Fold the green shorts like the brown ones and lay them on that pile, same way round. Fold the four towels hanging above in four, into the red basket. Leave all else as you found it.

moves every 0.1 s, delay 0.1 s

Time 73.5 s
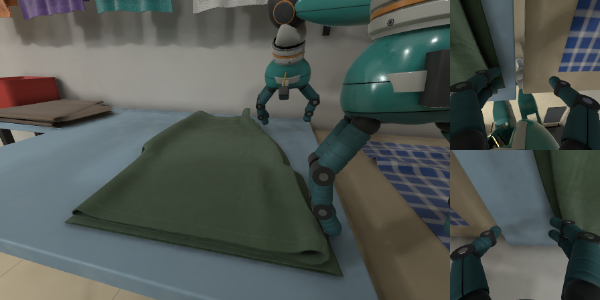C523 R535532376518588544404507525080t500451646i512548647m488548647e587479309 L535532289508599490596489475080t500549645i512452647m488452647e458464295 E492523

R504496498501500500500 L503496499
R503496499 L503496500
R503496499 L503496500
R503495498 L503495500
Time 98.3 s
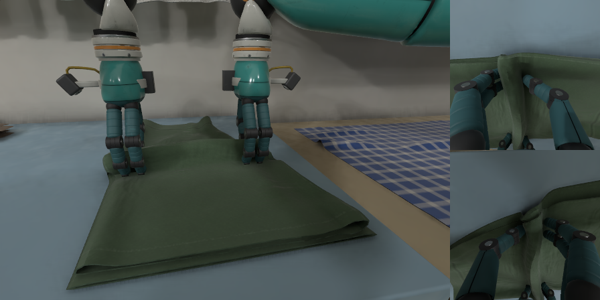C523 R509538340499600500520500402028t500494646i512539647m488539647e578488310 L461536330500600499480501598026t500504646i512461647m488462647e405460287 E492523

Rt500510495i500490499m500490499 Lt500476484i500524495m500524495
Rt500519488i500481497m500481497 Lt500482488i500520495m500521495
Rt500525482i500474494m500474494 Lt500484490
R500504501t500520486i500478494m500478494 L499504501i500519495
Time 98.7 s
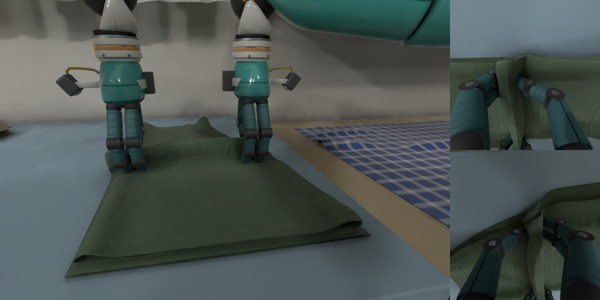C523 R509538340500600499520500402006t500506640i512530645m488530646e578488310 L461537330500600499480501598004t500492639i512470645m488471645e405460287 E492523

Rt500517489i500481495m500481495 Lt500484489i500520495m500520495
Lt500483488i500521495m500521495
R501504501i500481495m500481495
Rt500517488i500480495m500480495
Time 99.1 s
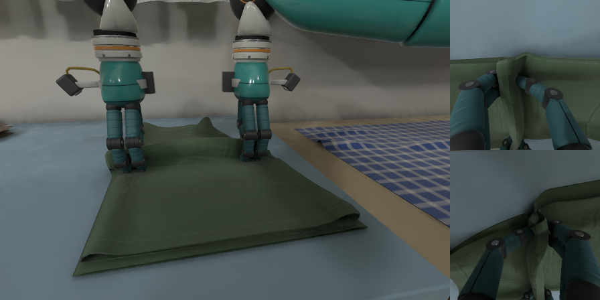C523 R509538340500600499520499402004t500507640i512528645m488529645e578488310 L461536330500600499480501598005t500493641i512470645m488472646e405460287 E492523

Lm500521494
Li500521494
Rm500479494 Lt500483487
hold
